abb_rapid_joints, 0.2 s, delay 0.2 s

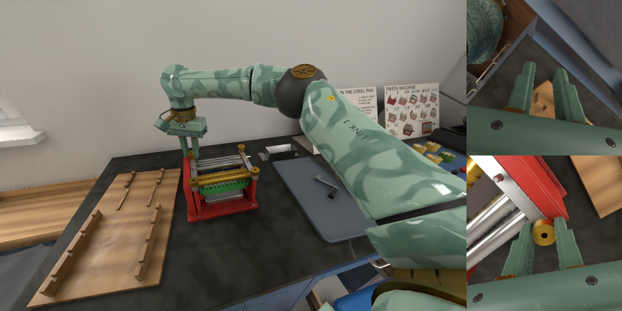R joints 121 16 -113 62 150 -104 114, 599 -133 1066, 0 0 -100, 65 76 0, 23. L joints 126 74 -102 122 146 -122 16, 388 342 1061, 0 1 -100, 97 26 0, 22. Torso joints 295. Base. Head -29 34. Camera 159 -43 1349, 72 -41 -56, -49 -87 0
T_ROB_R: MoveAbsJ [121.4,16.1,-113.4,62.3,149.5,-104.0,114.0], vmax, fine, tool0;
T_ROB_R: g_MoveTo 23.4;
T_ROB_L: MoveAbsJ [126.4,74.1,-102.1,122.3,146.0,-122.3,15.7], vmax, fine, tool0;
T_ROB_L: g_MoveTo 21.5;
Set_torso [295.4];
Set_base [0.0,0.0,0.0];
Set_head [-29.5,34.4];

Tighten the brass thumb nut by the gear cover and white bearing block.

T_ROB_R: MoveAbsJ [120.2,16.1,-112.0,61.7,148.7,-105.0,132.4], vmax, fine, tool0;
T_ROB_R: g_MoveTo 13.3;
T_ROB_L: MoveAbsJ [125.9,74.1,-102.1,122.2,145.4,-121.8,15.3], vmax, fine, tool0;
Set_torso [297.4];
Set_head [-29.4,34.4];
